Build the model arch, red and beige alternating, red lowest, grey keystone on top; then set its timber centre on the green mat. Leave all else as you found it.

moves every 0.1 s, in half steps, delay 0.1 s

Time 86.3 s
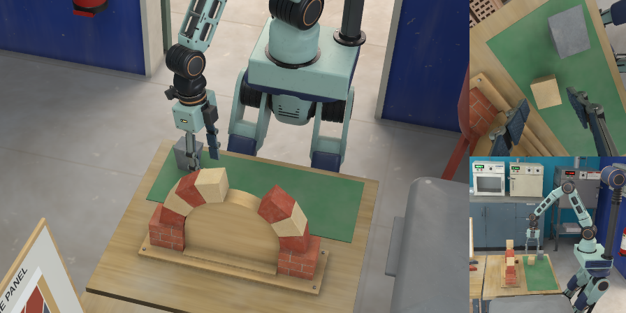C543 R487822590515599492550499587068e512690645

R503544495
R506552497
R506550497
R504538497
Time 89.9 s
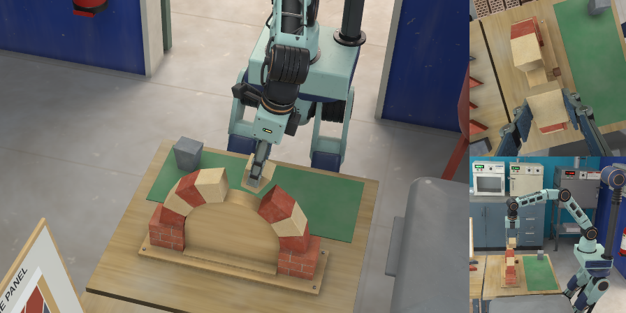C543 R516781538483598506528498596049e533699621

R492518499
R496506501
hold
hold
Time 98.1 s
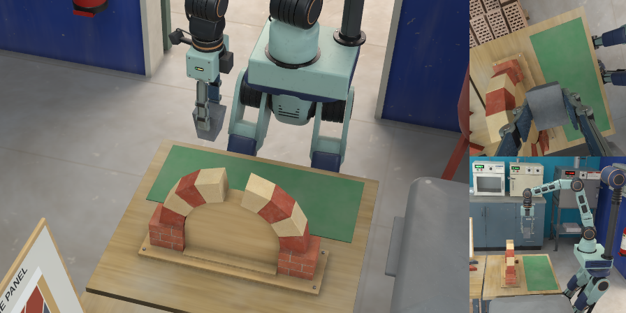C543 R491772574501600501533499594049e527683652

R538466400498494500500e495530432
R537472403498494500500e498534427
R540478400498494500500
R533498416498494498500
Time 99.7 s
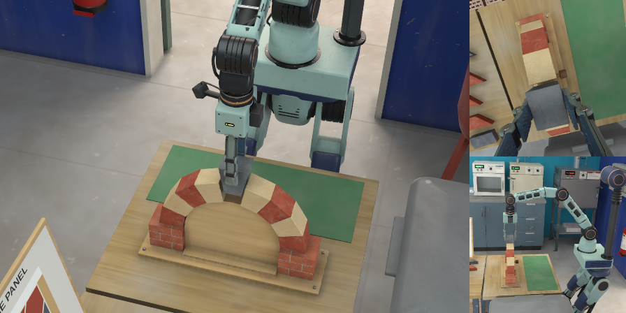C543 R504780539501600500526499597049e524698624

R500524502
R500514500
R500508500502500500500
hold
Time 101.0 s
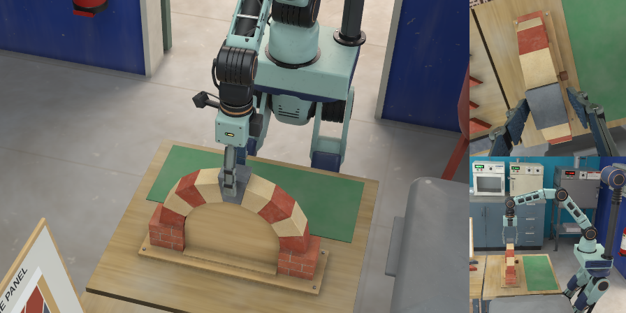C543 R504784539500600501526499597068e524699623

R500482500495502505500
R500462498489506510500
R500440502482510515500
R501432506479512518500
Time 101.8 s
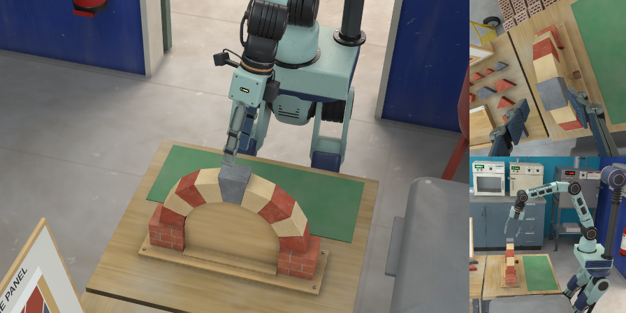C543 R505767542479595479536528589068e534686640

R521512553475514522500
R524530561475514522500
R527544564475516522500
R529554564475516522500
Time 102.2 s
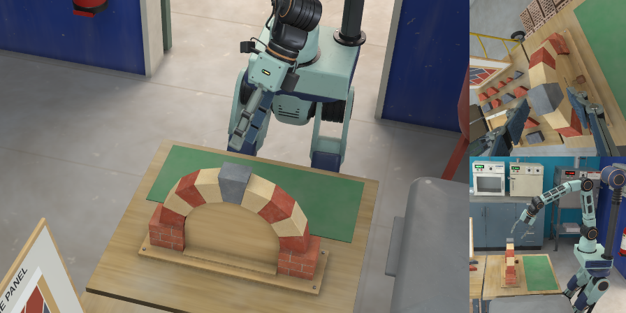C543 R509771554460585464538550578068e541679658

R526560559475514522500
R523564551475514522500
R521566543475516520500
R520568535475516520500
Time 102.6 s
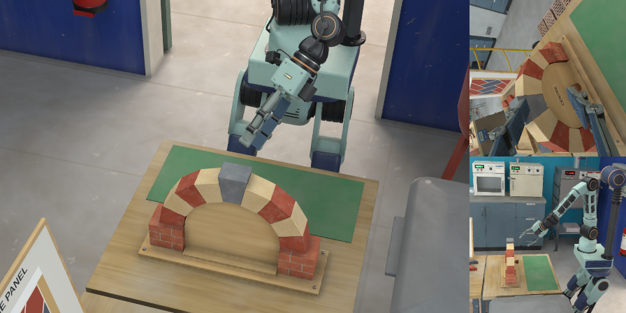C543 R515784566443569455535570562068e544678665

R517570528475516522500
R516574524473516523500
R517578515473516521500
R514580510473514521500
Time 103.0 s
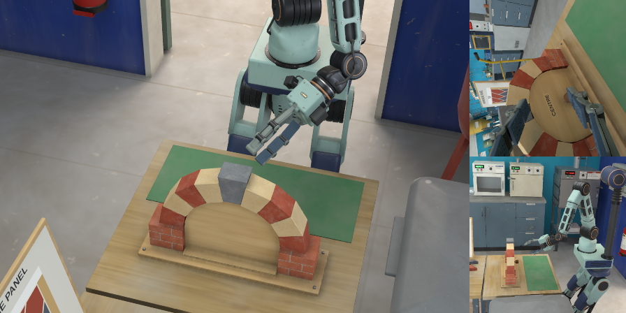C543 R519799572428548450528586544068e552684645

R511586504473514523500
R508586499473514523500
R502580488473514523500
R492568477475514520500
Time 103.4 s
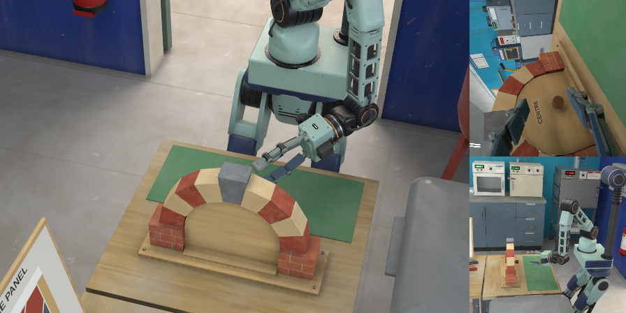C543 R521817572417525451515596523068e569708616

R482550466477514518500
R473532460479512518500
R473514462484508515500
R479506469489506510500
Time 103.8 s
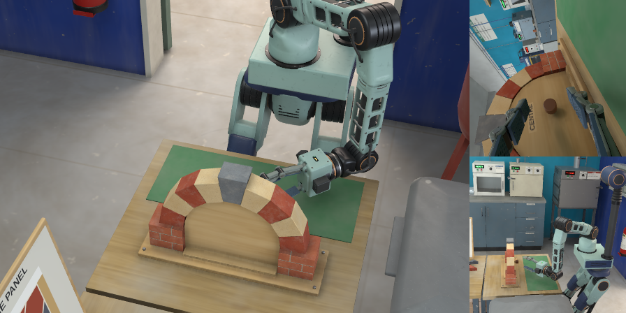C543 R517826565410504457502600505068e578734602

R487500484
R495500495
hold
hold
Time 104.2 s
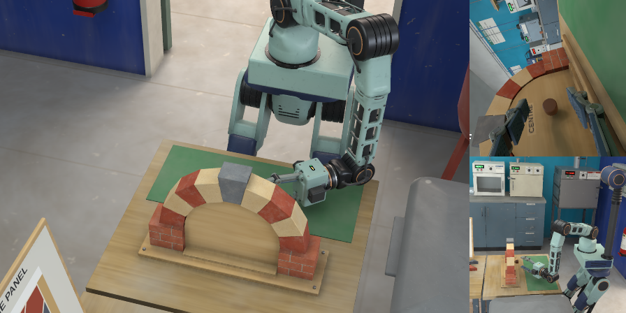C543 R515827561409500459499600501068e578739600

R492500487500500500480
R481500473
R474500466498498498500
R476500467
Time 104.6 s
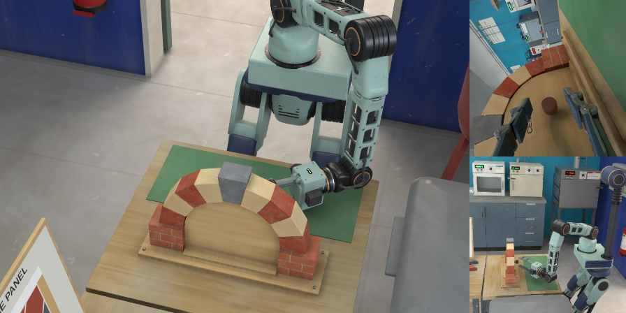C543 R512826558409500459499600501052e576739599

R479498473
R484498478
hold
hold
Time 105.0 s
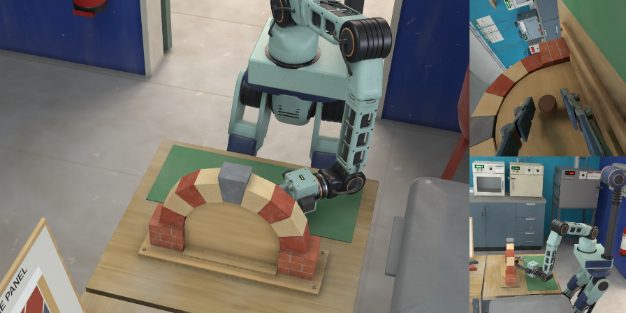C543 R508826552409500458500600500048e574740598

R500500500
hold
R500500500500500500460
R500500500500500500460
R500500500500500500460
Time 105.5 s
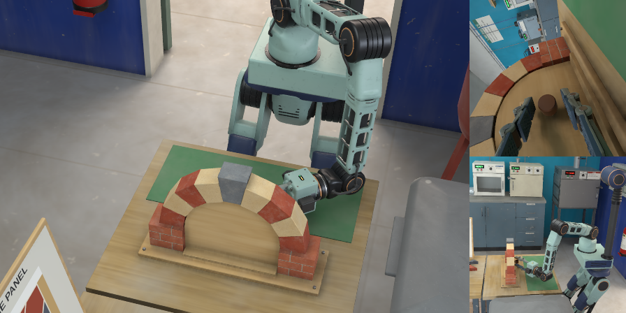C543 R508826552409500458500600500046e573740598

R500500500500500500463
hold
hold
R500500502
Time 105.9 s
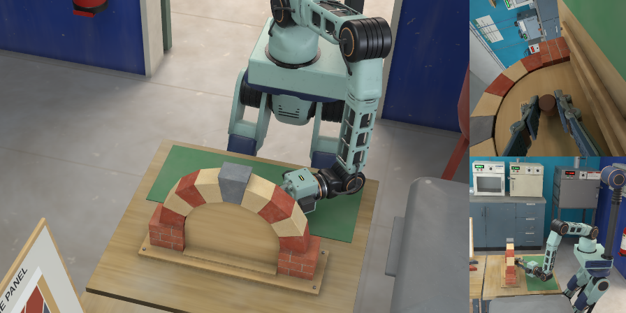C543 R508826552409500458500600500027e573740598

R504502512
R508502523
R509502531
R509502531
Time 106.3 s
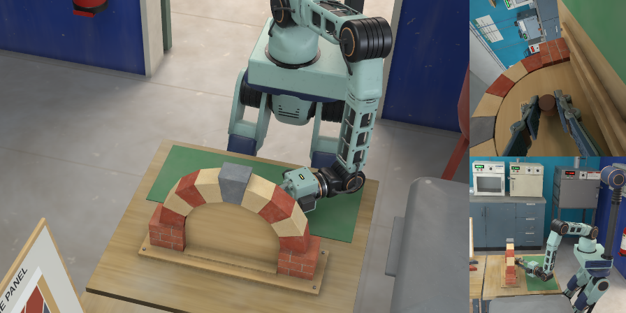C543 R508826554409500457500600500026e574739598

R509502531
R509502531
R509502531
R510500533
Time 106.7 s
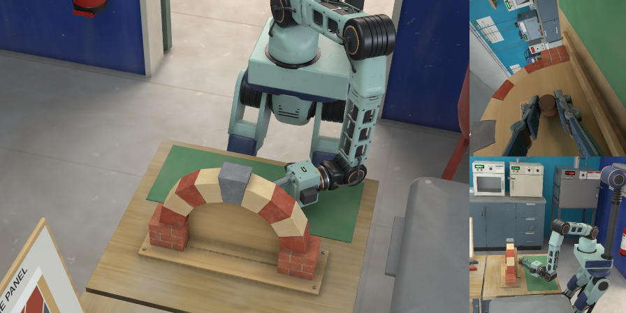C543 R510826560410500457500600500026e576739599

R513498544
R518496558
R519494564
R517494566e513494508
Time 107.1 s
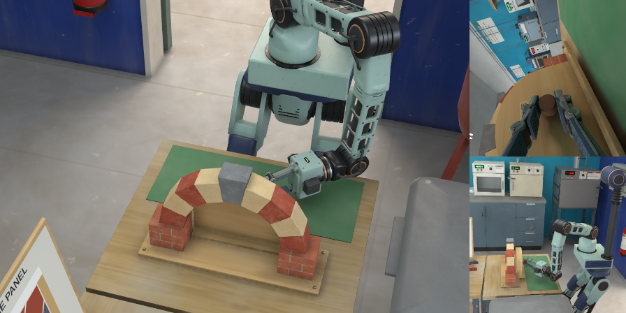C543 R513826569410500457500600500026e579738601

R517492566
R517494568
R517494564
R516494562
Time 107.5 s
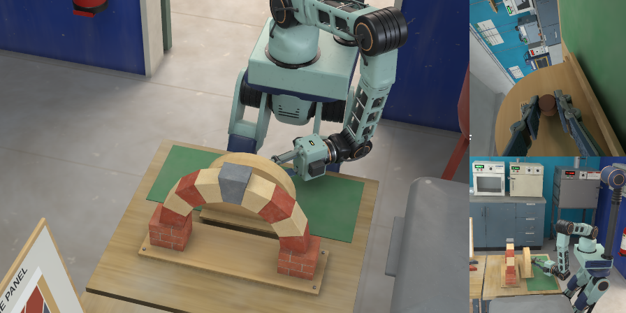C543 R517826583410502457501600502026e583737603

R515500554
R511504541
R504508522
R501510508
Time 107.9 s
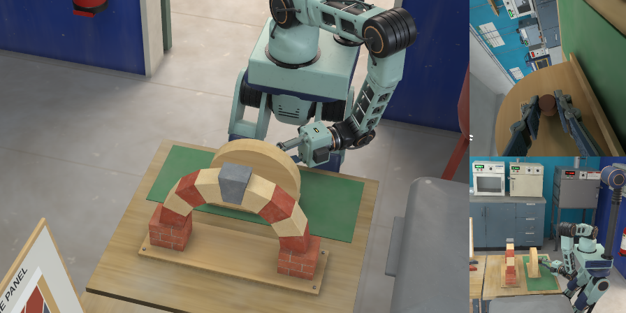C543 R520827595410502457501600502026e588740605

R500506502
hold
R500498500498500500500
hold
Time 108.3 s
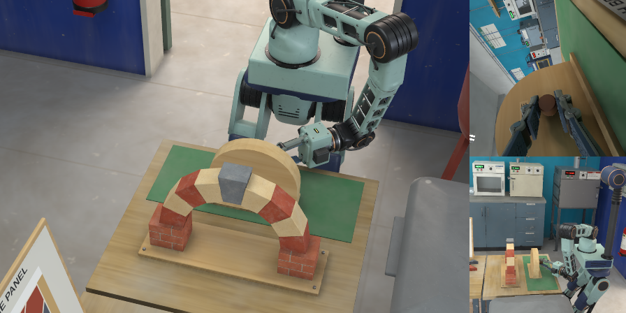C543 R520828596409501458500600501026e589742605

R500502498498500500533
hold
R500500498
hold
